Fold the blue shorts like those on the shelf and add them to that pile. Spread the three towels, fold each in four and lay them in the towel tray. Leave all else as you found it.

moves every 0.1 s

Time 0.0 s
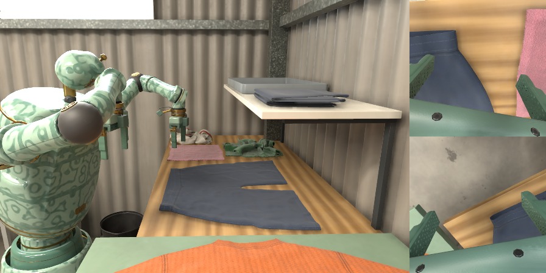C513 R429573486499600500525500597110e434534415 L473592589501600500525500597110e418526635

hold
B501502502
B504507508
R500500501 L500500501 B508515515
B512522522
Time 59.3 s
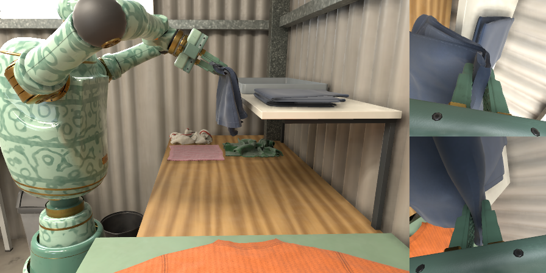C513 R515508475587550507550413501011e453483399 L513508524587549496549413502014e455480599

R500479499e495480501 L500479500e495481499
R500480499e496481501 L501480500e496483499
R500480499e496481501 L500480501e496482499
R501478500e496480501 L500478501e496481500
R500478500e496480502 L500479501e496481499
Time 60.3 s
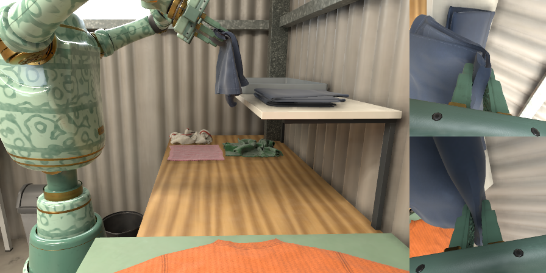C513 R515484475587550507550413501011e449460400 L514484524587550496550413502014e451459598

R501479499e497480501 L500480501e497481499
R501480499e498481501 L500480501e497482500
R500479499e498480501 L500480501e498482499
R500478499e498479501 L500479500e498481499
R500478499e498479501 L500479500e498481499
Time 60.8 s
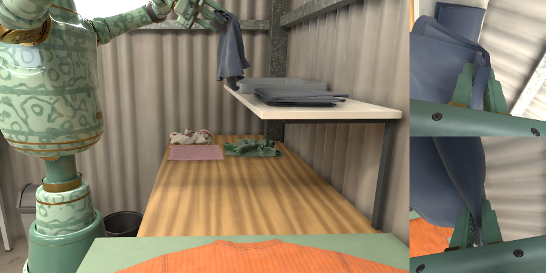C513 R515472475587550507550413501011e447449400 L514472524587550496550413502014e449448597

R500480499e499481501 L500480500e499483499
R500483499e499482501 L501483501e499484500
R501486499e499484501 L501486501e500486500
R500490499e500489501 L500490501e500491500
R500493499 L500493500e501497500
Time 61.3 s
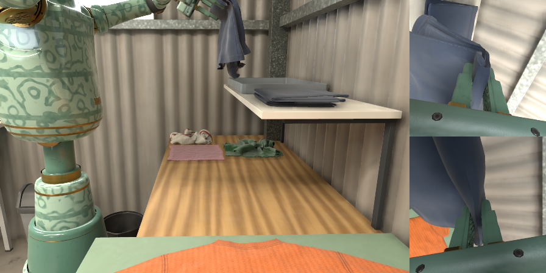C513 R516463475587550507550413501011e447440401 L514463524587550496550413502014e449440597

R500496499
hold
hold
L499499501
hold
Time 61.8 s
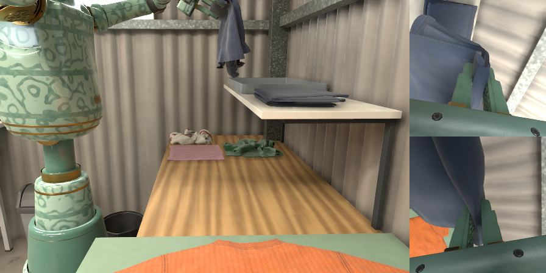C513 R516463475587550507550413501011e447439401 L514463524587550496550413502014e449440597

hold
hold
hold
hold
B502500500
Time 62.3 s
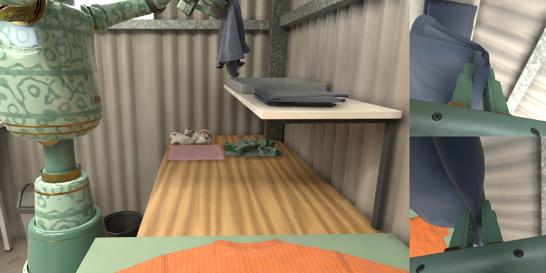C513 R516463475587550507550413501011e447439401 L514463524587550496550413502014e449440597

B506500500
B510501500
B514502500
B518502500
B520501501
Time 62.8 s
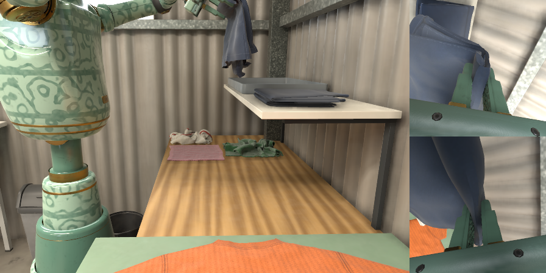C513 R522462475587550507550413501011e453439401 L520463525587550496550413502014e455440598

B522502501
B524502500
B525502500
B526502500
B526503500
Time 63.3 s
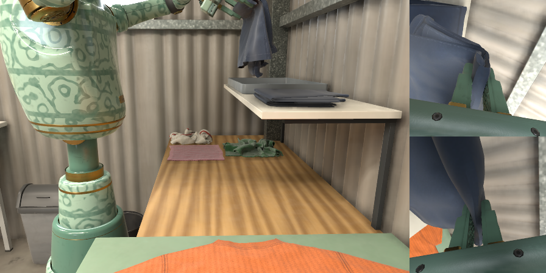C513 R535463477587550507550413502011e466439403 L533463527587550496550413502014e469440599

B524502500
B522502501
B520502501
B517501500
B513501500
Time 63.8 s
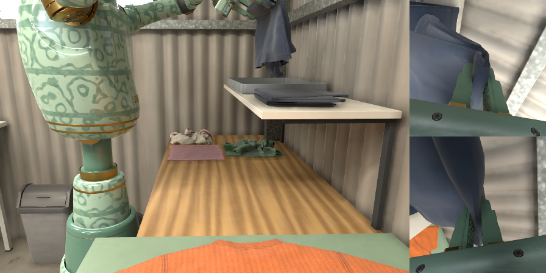C513 R548463479586550507550413502011e478439404 L546463528587550496550413502014e480440601

B509501500
B505501500
hold
hold
hold
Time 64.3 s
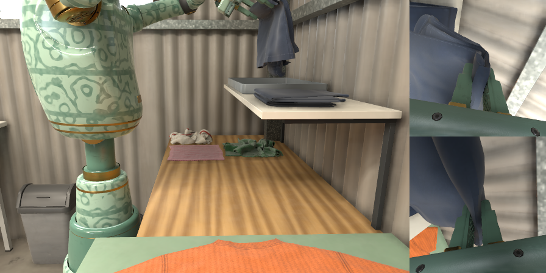C513 R549462479587550507550413502011e481439405 L548463529587550496550413502014e483440601

hold
hold
hold
hold
R499499500500500500500 L499499500
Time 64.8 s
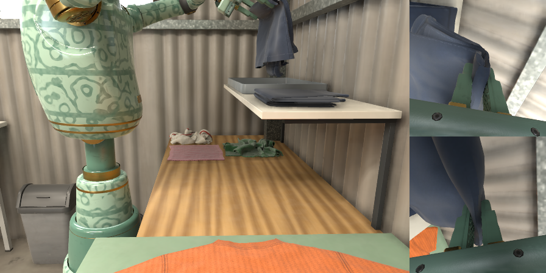C513 R549462479586550507550413502011e481439405 L548463529587550496550413502014e483440601

hold
hold
R509500499500500498500 L509501500500501499500
R519500499500500497500 L519501500499502498500
R524501498500500497500 L524501500499502497500
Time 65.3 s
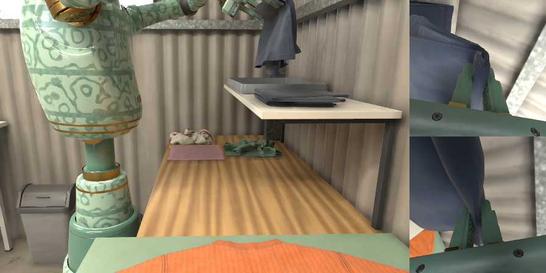C513 R555463479587548508548412501011e482440406 L553463529587548494549413501014e483442601

R524501498500499497500 L525500500499502496500
R523500498500499496500 L524500499
R523500498500500496500 L523500500499501497500
R523500498500500497500 L522500500499502496500
R523501498500500497500 L523500500499502496500
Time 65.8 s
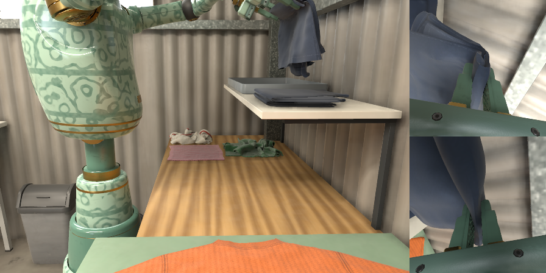C513 R568463479589544509544410502010e485445409 L566463528590543491544410501014e486447599

R523501498501500496500 L524500500499502497500
R523501497501499496500 L523500500499502497500
R523501497500499497500 L523501500499501496500
R523502498500500497500 L523502501499501496500
R523502499500500496500 L523502502499501497500e503503493
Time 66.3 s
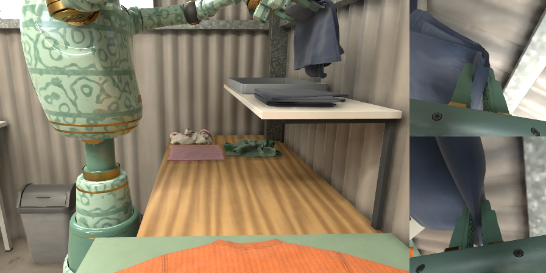C513 R580464479591540510540408501010e488449413 L578464528591539488539408501014e488451595

R523502499500499496500 L523503503500501497500
R523501499500499496500 L523502502500501496500
R523502498500500496500 L523502501499501496500
R524502498500500496500 L524501502
R524503499500499497500 L524502503500500497500
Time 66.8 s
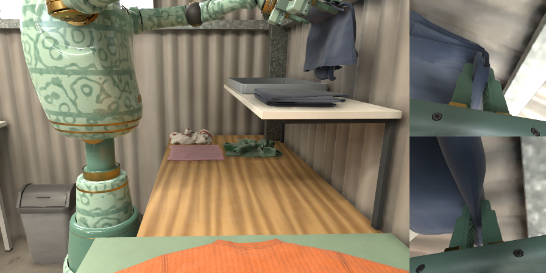C513 R594466479593534512534406501010e492453419 L593466528593534486535406501014e491454589

R523502499501499497500 L523502503500501496500
R521502498501500497500 L521502502500501496500
R513500497500500497500 L513500502
hold
hold
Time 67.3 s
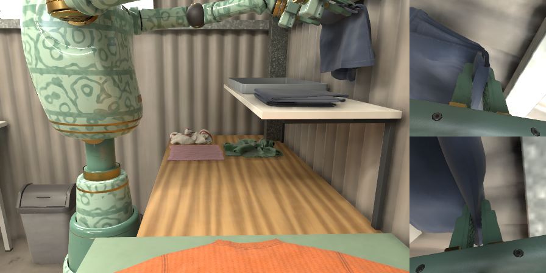C513 R602467480594531514531405501010e494456425 L600467529594531485531405501014e492456583

L498499502
hold
R500500498
hold
hold
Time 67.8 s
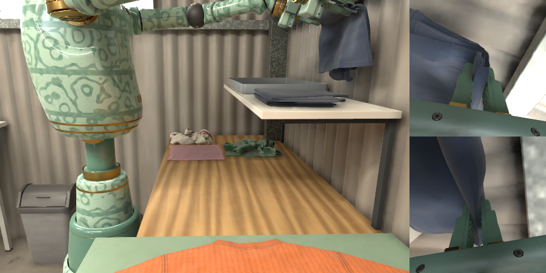C513 R601467480594531514531405501010e494457425 L600467529594531485531405501014e492456583

hold
hold
hold
hold
hold
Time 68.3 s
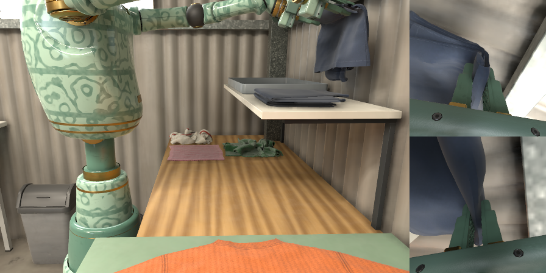C513 R601467480594531514531405501010e494457425 L600467529594531485531405501014e492456583

hold
hold
hold
hold
hold
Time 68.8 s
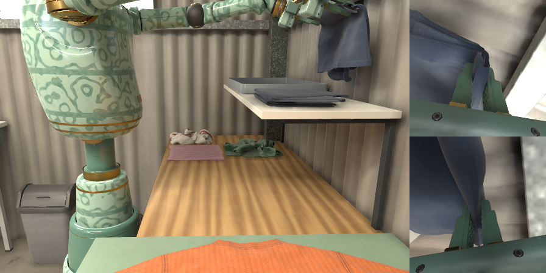C513 R601467480594531514531405501010e494457425 L600467529594531485531405501014e492456583

hold
hold
hold
hold
hold
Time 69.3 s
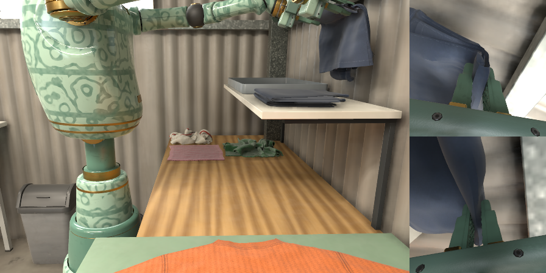C513 R601467480594531514531405501010e494457425 L600467529594531485531405501014e492456583

hold
R499507497500500501500 L498507502500500502500
R498514497500500503500 L497515501500500504500
R497517497500501504500 L497518501500500504500
R496518497500501505500 L496517501500499504500
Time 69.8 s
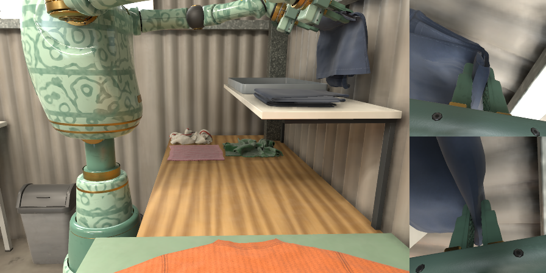C513 R601473479592536514536407501010e494458424 L599473528592535485536407501014e492458583

R493517497499501504500 L492517502500499504500
R490516497499501503500 L489517502500500504500
R488516498499501503500 L488516502500499504500
R488517498499502504500 L488516502500499504500e499502507
R489516497500502504500 L489516502500499503500e498503508
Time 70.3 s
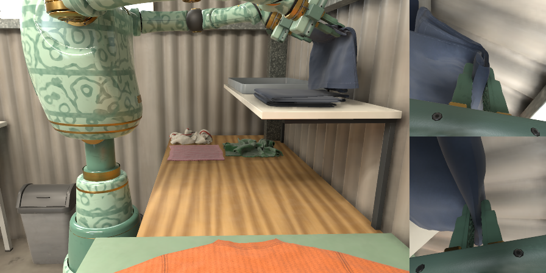C513 R595482479590543511543410501010e494460422 L594482528590542486542409501014e492460586

R489516498500501503500 L489516501500499503500e498504507
R488516498499501503500 L488516502500499504500
R488516498499502503500 L488517502501500504500
R488516498499501503500 L488516501501500503500
R488516498500501503500 L487515501500499503500
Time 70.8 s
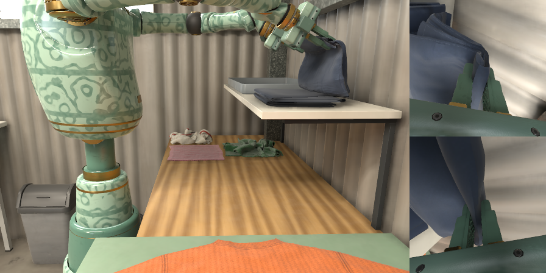C513 R589491479587547510547412502010e493462419 L588491528587547487547412501014e491463589

R487515498500501503500 L486515501501499503500
R487515498500500503500 L487516501501499503500
R487515498500500503500 L487515501500499503500
R487516498500501503500 L487515501500499503500
R487516499499500503500 L487515502501499503500
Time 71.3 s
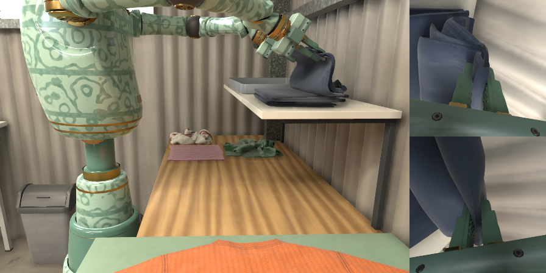C513 R583499479585552510552415501010e491465416 L581499528585551488552415502014e490466592

R487515499499500503500 L487516502501499503500
R487515498500501504500 L487515501501499504500
R486515498 L486515501501499503500
R486514498500500503500 L486514501500499503500
R485514499500500503500e497498494 L485514501500499503500
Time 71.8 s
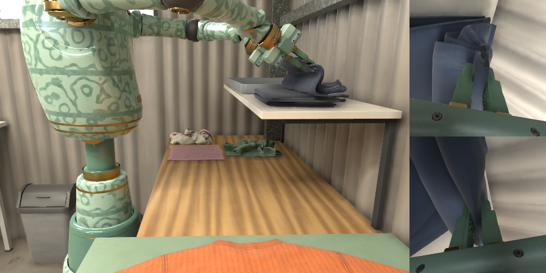C513 R576507478582556510556417501010e490467413 L574507528582556490556417502013e490469594

R485514499500500503500e498494496 L485513501501498503500
R485513499500500503500e498494496 L485513501501498503500
R485513499500500503500e498493496 L485513501501499503500
R485513499499500503500e499492498 L485514501501499503500
R485513499499501503500e500491500 L485514501501499503500
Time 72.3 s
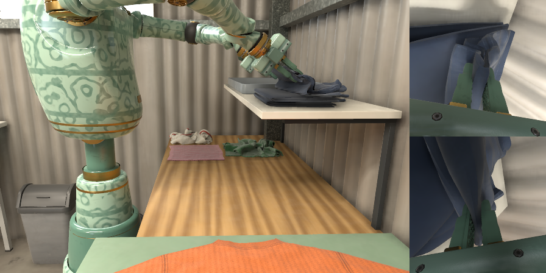C513 R568514478580560510560420502010e489463411 L566514527580560492560420502013e489471596

R486512499500501503500e499490499 L486513501501499502500
R491508499 L491508501
hold
hold
hold
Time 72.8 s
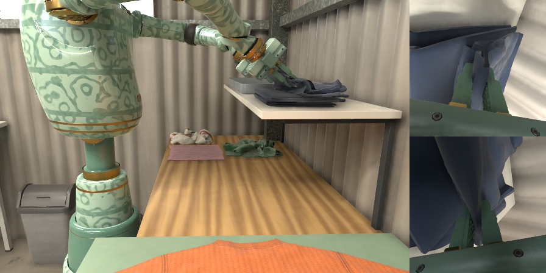C513 R565517478579561509561421502010e489461411 L563516527579561493561421502013e488473596

hold
hold
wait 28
R494500500500500501500 L494501502500500502500
R490500500500499502500 L489502502500500503500
R488500500500499503500 L488501502501499503500
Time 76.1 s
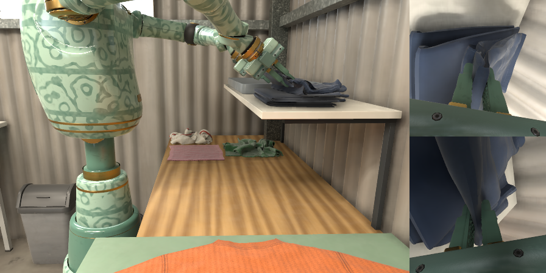C513 R562516478577562510563422502010e488461410 L561517528578563493563422502013e488472597

R488501500 L488501502501499503500
R488501500500500503500 L488501501500500503500
R489501500501500503500 L489502501
R493500500 L492501502
hold
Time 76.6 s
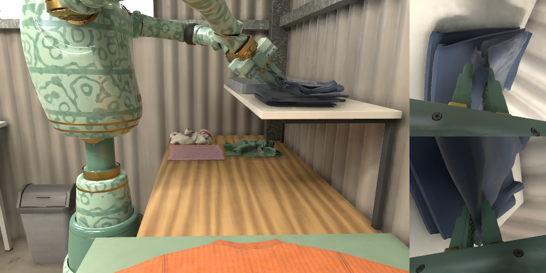C513 R557517478575565511565424502010e487460408 L556517528576565493565424502013e487472599

hold
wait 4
R499500499500500500510 L499500501500500501510
R499499499500500500504
R500499500499500500509 L499500501500499501508
hold
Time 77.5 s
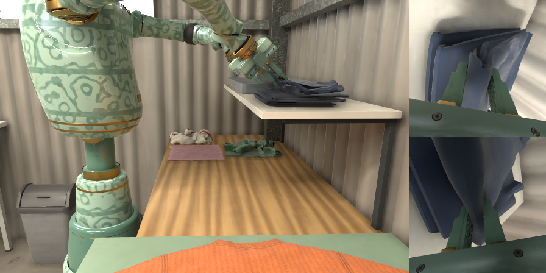C513 R557517478575565511565424502019e487460408 L556517528575565493566425502028e487472599

R500499500500500500500 L500499500500500500500
hold
R499499500500500500512 L499499500500500500512
R498498500
R498497501500500501512 L498498500500500501512
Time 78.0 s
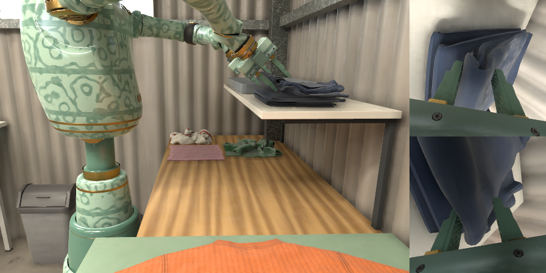C513 R557517478575565511565424502040e487460408 L556517528575566493566425502040e487472599

R498497500 L498497500
R497498500500500501500 L497497500500500501500
R494499500500500501500 L494498500
R490499500500500501500 L490499500500500501500
R488499500500500501500 L488499500
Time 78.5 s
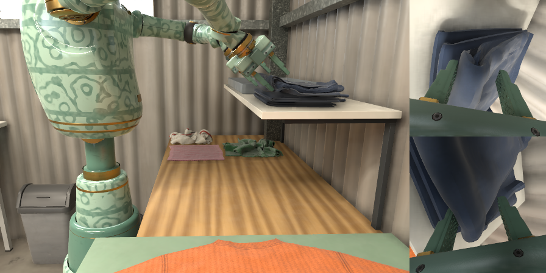C513 R555516478574567511567426502052e487459407 L553516528574567493567426502052e487471600

R488499500500500501503 L488499500500500501503
R488500500500500501500 L488500499
R489500500500500501500 L489500499500500501500
R489500500500500501500 L488500500
R488500500500500501500 L488500500500500501500e500495502
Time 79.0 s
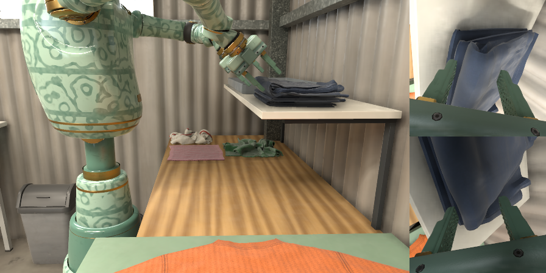C513 R548516478572568511568427502055e486458405 L547516528573568493568427502055e486471601

R488500500500500501500 L488500500
R488499500500500501500e499494498 L488499500501500501500
R483494500500500502500 L484494500501500502500
R478488500500500503500 L478489500500500503500
R475485500500500503500 L475485500500500503500
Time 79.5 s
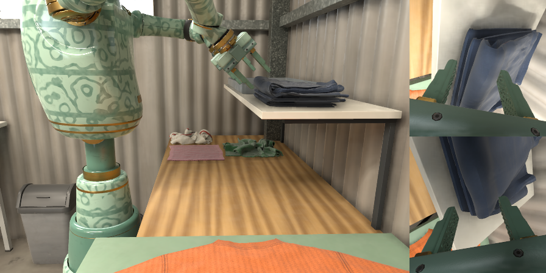C513 R541514478571570511570429502055e484455403 L540514528571570494570429502055e486467602

R475485500500500503500 L474485499500500503500
R475486500500500503500 L475485499500500503500
R477486500500500503500 L477486500500500503500
R485491500 L485491500500500503500
hold
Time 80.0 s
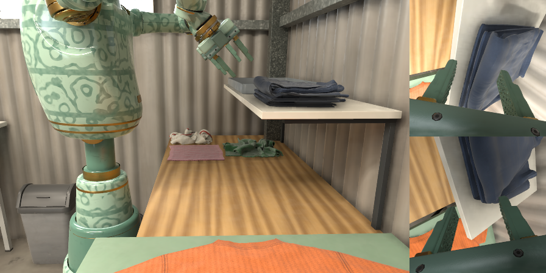C513 R528506477567573511574433502055e481449401 L526506527567574493574433502055e486461604

hold
hold
hold
R499499500
B500501500
